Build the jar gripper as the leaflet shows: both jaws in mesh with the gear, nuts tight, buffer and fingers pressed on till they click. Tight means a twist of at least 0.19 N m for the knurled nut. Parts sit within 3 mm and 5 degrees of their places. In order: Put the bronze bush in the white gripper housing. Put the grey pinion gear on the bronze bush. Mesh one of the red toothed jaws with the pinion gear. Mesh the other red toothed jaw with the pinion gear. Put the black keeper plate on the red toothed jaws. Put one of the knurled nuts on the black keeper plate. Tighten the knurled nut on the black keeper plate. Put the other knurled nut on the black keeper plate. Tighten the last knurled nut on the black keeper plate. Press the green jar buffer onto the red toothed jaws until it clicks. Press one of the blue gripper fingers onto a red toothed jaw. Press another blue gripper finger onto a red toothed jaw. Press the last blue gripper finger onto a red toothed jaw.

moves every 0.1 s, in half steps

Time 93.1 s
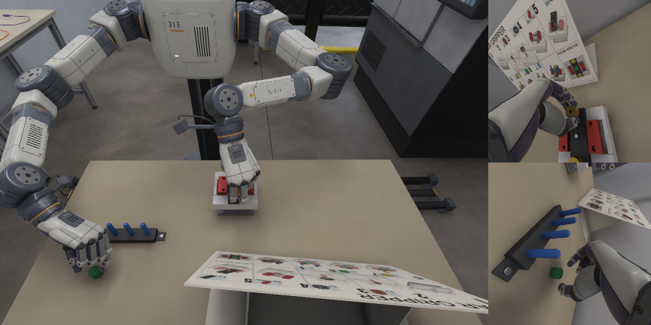C548 R419642299502582443600500503024t515520625i515573626m506544574r490540566l479539560e368594400 L497627339501600500464500593017t515471624i524440626m506437625r490457556l478459551e560586406

hold
L500500500501500503500
L500502500
L502504501
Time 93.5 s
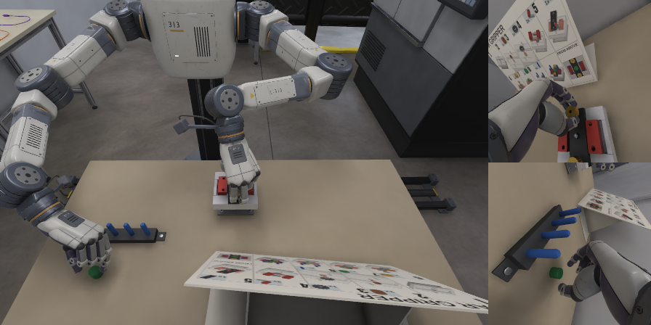C548 R419642299502582443600500503024t515520625i515573626m506544574r490540566l479539560e368594400 L497628339500600500464500593017t515471624i524440626m506437625r490457556l478459551e560586406

L500506500500508500500
L500504500500546500500
L499502502500588500500e556492538
R500500500 L501502503500606500500
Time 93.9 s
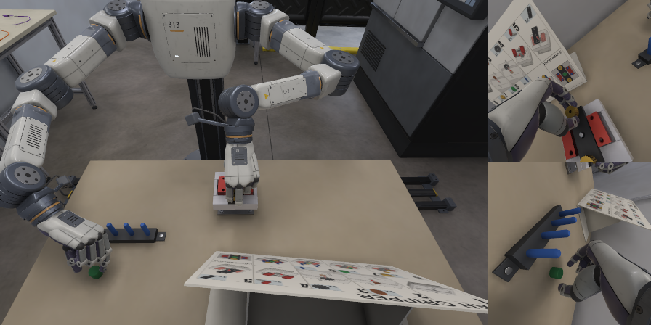C548 R419642299502582443600500503024t515520625i515573626m506544574r490540566l479539560e368594400 L497628339500600500503500600017t515470624i524440626m506437625r490457556l478459551e565586410

L501502503500606500500e546490536
L501502503501602503500
L501500503501596503500
L502500501499582502500t502481494i498510496m500510496
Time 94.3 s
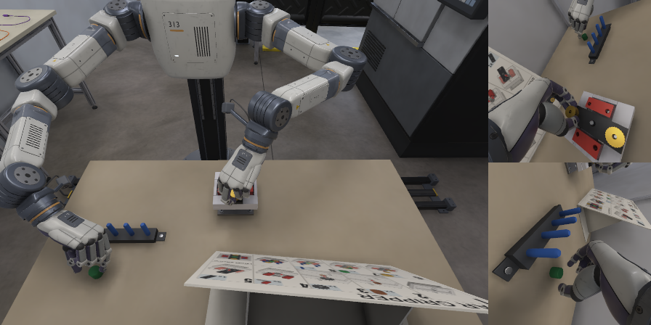C548 R418642299502582443600500503024t515520625i515573626m506544574r490540566l479539560e368594400 L497628339500600500566500575017t515470624i524440626m506437625r490457556l478459551e572585415

L500500500499542502500t501494499i499503499m500503499
L500500500500496500500t500501500i500499500m500499500
L500500500500452500500t499503500i500497500m500496500
L500500500500424500500t500505500i500494500m500495500
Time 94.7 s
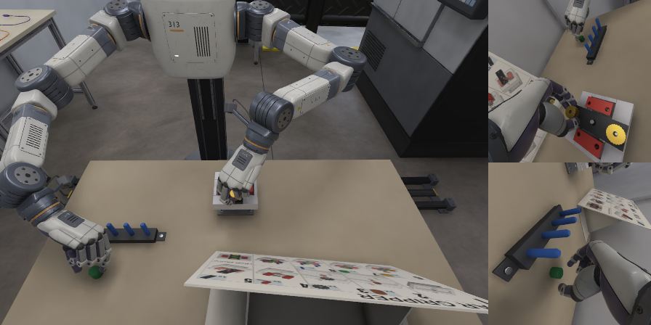C548 R418642299502582443600500503024t515520625i515573626m506544574r490540566l479539560e368594400 L497628339500600500559500581022t515473624i525437626m506434625r490457556l478459551e572585415

L500502500500408500500t500505500i500491500m500494500r500502503l500501504
L501500498500400500500t500502500i499492500m500497500r500502507l500501503
L499500497500392500500i499497500r500500505l501502506
L499498497500386500500r500500503l501501504
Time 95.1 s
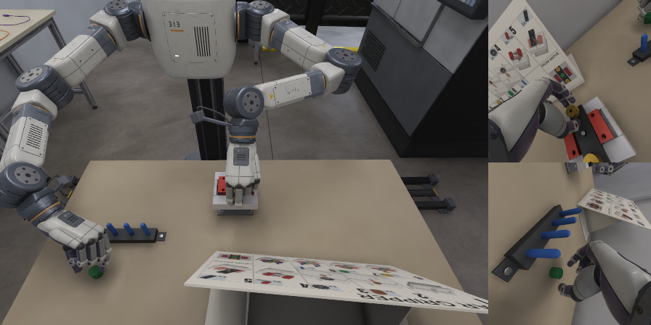C548 R419642299502582443600500503024t515520625i515573626m506544574r490540566l479539560e369594400 L498629339499600500491500600031t515476624i524430626m506430625r490459562l478460556e567585411

L498500499501384498500r500500502l500500503e422498447
L500500500501382498500r500500502l500500502
L500500500501382498500t500495500i500506500m500505500r500501504l501500502e402492448
L499502502502382497500l501501502e400468454
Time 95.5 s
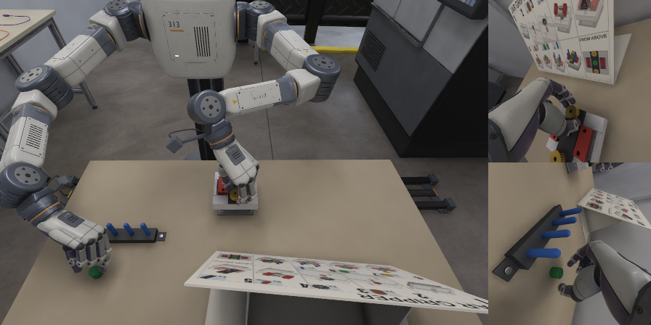C548 R418642299502582443600500503024t515520625i515573626m506544574r490540566l479539560e368594400 L498629339498600500421499561026t515474624i524433626m506433625r490459565l479461559e551585401

L499500502502398497500i500506500m500505500e415448464
L499498502501442498500t500501500i500506500m500505500
L502498501i500502500m500505500
Lt501497499i499503499m500502499
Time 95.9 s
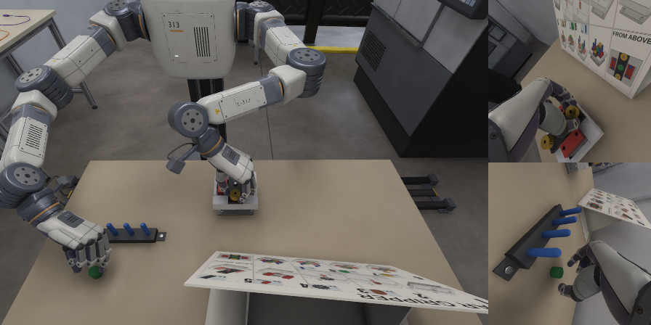C548 R418642299502582443600500503024t515520625i515573626m506544574r490540566l479539560e368594400 L498629339499600500404499529022t515474624i524437626m506437626r490460566l479461560e540579397

Lt502485496i499508497m500506497r500500498l500499498
L499500502501500498500t502475492i498512496m500509495r500500497l501500497
Lt502479494i498510496m500508496
L500498500500516500500i498511496r500500497l501499497e511482502
